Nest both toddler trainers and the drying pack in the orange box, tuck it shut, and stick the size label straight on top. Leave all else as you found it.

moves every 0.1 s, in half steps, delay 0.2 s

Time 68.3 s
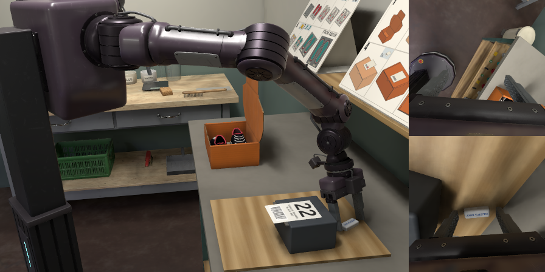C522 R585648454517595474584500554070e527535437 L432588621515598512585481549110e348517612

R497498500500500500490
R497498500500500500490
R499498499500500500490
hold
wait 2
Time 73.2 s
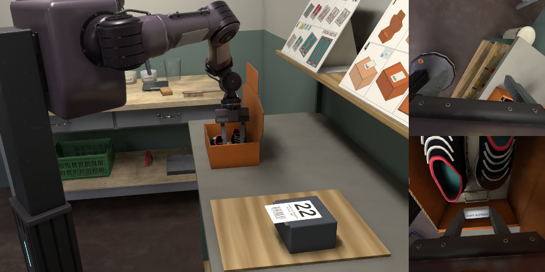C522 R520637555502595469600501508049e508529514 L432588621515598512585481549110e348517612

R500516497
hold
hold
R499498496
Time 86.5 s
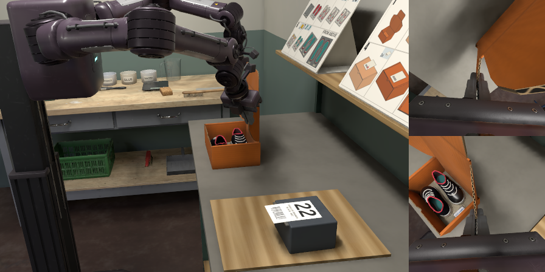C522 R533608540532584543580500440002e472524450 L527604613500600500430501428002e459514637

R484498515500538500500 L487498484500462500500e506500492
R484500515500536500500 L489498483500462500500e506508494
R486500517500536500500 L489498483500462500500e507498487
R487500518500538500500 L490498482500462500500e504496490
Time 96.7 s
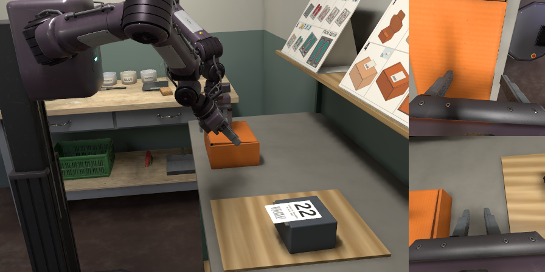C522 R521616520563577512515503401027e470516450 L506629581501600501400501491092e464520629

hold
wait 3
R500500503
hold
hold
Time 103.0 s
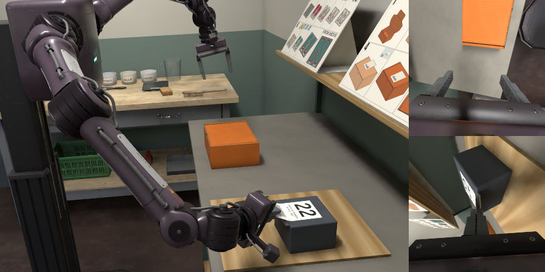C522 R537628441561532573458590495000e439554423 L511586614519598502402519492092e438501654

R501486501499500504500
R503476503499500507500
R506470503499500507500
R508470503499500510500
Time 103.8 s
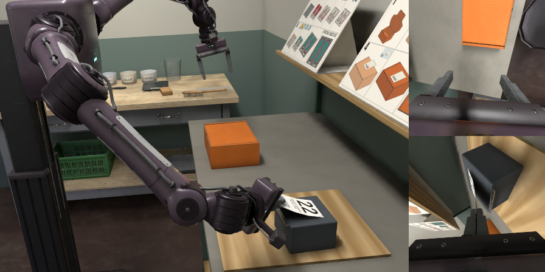C522 R539620441558538572450587494000e439545420 L511586614519598502402519492092e438501654

R507452504
R503462503e506478500
R500478503e508488503
hold
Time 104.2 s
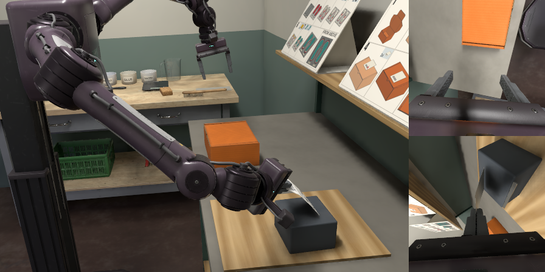C522 R542610442556540572448585494000e437538418 L511586614519598502402519492092e438501654

hold
hold
R493494521
R490492544e487492493
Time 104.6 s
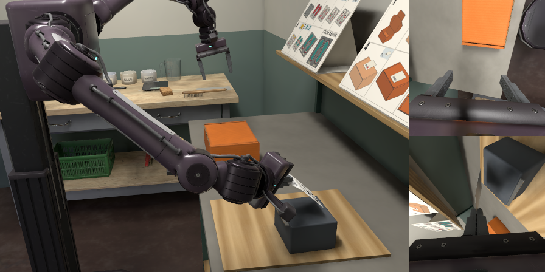C522 R543608442556540572447585494000e438536418 L511586614519598502402519492092e438501654

R484490569e476496490
R477488590
R475488603
R474490607
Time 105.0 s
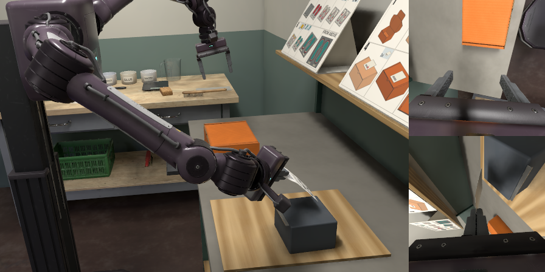C522 R541607450556540572447585494000e434535416 L511586614519598502402519492092e438501654

R474492607500502500500
R475492609
R474494610
R474496610e530498510
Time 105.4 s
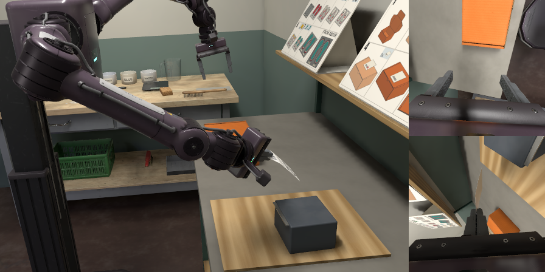C522 R536605474557540572448585494000e430534415 L511586614519598502402519492092e438501654

R475498609
R475498609500502500500
R475500609
R475498609
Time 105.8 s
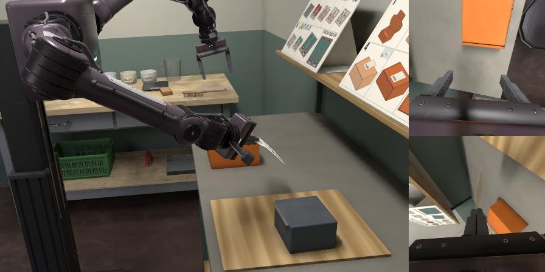C522 R531604498557540572448585494000e434534417 L511586614519598502402519492092e438501654

R474498607500502500500e559510534
R474500607e566506541
R477500607
R475500606
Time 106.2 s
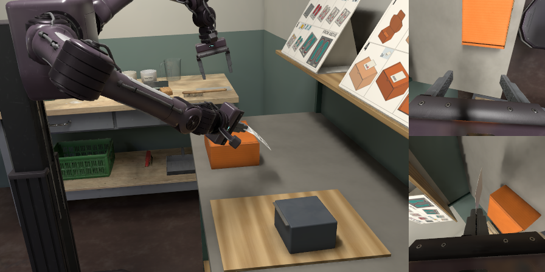C522 R525605522558541571447585495000e445536422 L511586614519598502402519492092e438501654

R474502607
R472504606e563524570
R474504599e558522573
R478506589e546524567
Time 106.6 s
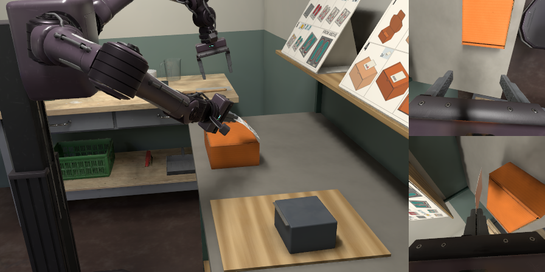C522 R520605546558541570447585495000e459540433 L511586614519598502402519492092e438501654

R483506568500502500500e534520554
R487504544
R491500520
hold
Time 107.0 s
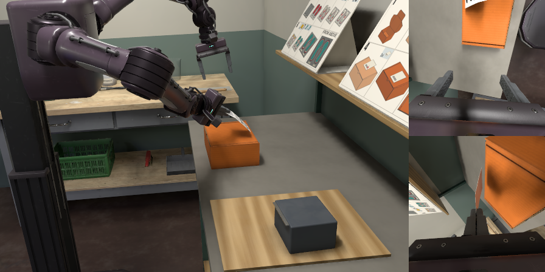C522 R516607566559541570447585495000e469545447 L511586614519598502402519492092e438501654

hold
hold
hold
hold
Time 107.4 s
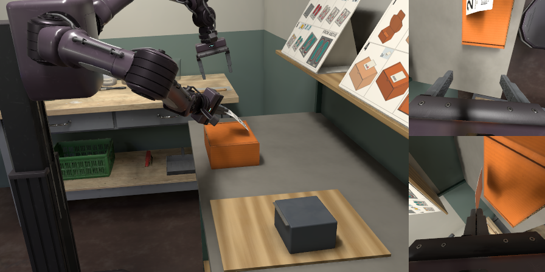C522 R515607569559541570447585495000e470546450 L511586614519598502402519492092e438501654

R500500497
R500500494
hold
hold
hold
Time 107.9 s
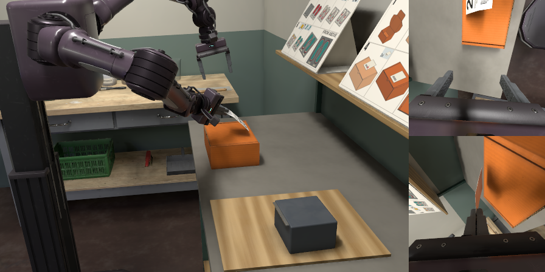C522 R515607568559541570447585495000e470546449 L511586614519598502402519492092e438501654

R494512500
R490526499
R487528499
R487524499
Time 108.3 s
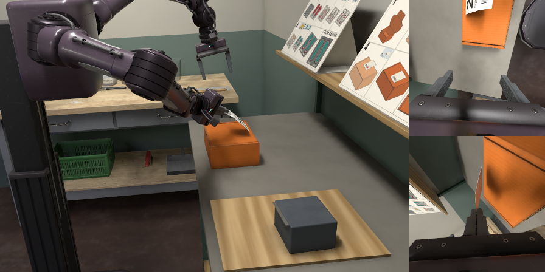C522 R515609568559541570447585495000e470547450 L511586614519598502402519492092e438501654

R486526497
R486524497
R486526497
R487524499e501510510
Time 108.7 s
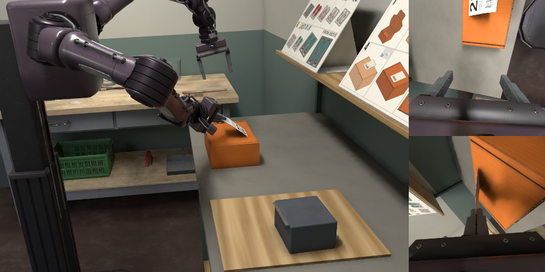C522 R513615568559541570447585495000e469551451 L511586614519598502402519492092e438501654

R487524499
R489524497
R492524497
R496520499500498500510
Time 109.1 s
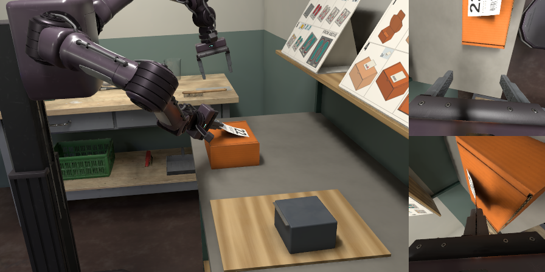C522 R510621568559541570447585495000e469553452 L511586614519598502402519492092e438501654

R496510499
hold
hold
hold
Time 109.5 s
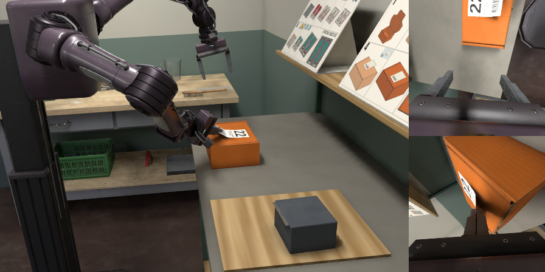C522 R509625568558541570447585495000e469556453 L511586614519598502402519492092e438501654

hold
hold
hold
R492492489
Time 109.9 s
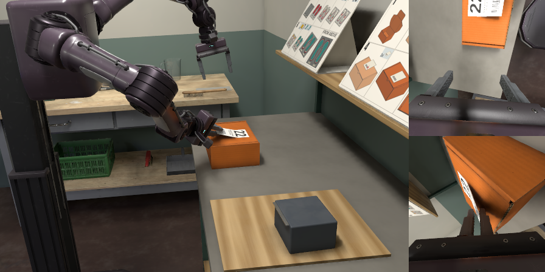C522 R509625568558541570447585495010e469556453 L511586614519598502402519492092e438501654

R482486479
R476482473
R476476473
R480466477499500496500e494478477
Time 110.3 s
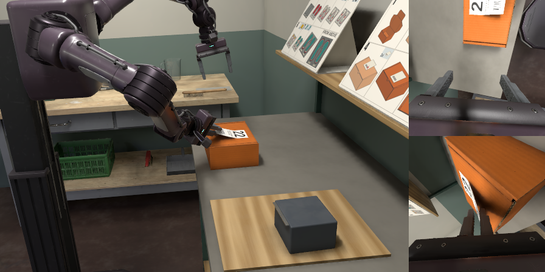C522 R507624566558541570447584495010e468555451 L511586614519598502402519492092e438501654

R486460483493500493504e499470482
R504468496476498484500e511470503
R523480509458496474508e527468527
R531494517449494471500e535470544
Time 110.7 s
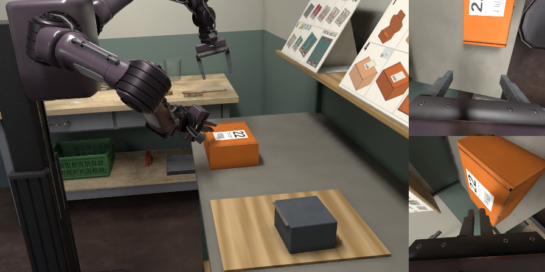C522 R503617561559541569449586492010e466550445 L511586614519598502402519492092e438501654

R535502519446492471503e536474557
R537508517446492474500
R535510516445490476503
R532512513444488480500
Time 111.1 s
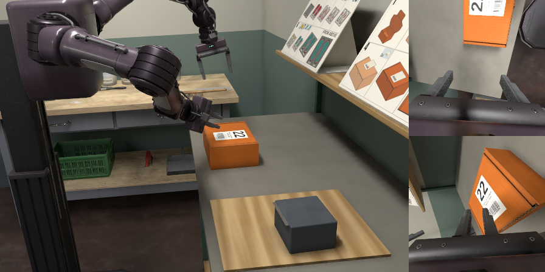C522 R510615564566551556469586459021e473544454 L511586614519598502402519492092e438501654

R532510513444488483503
R532512513442488484500
R531512514441486485500
R531510514442484490500
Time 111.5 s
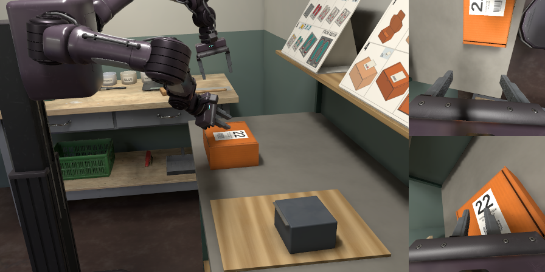C522 R519618568571559538487564424027e478543467 L511586614519598502402519492092e438501654

R532510513443486491500
R528512512446486494500e502498588
R523514509455488497500
R516518504470492498500
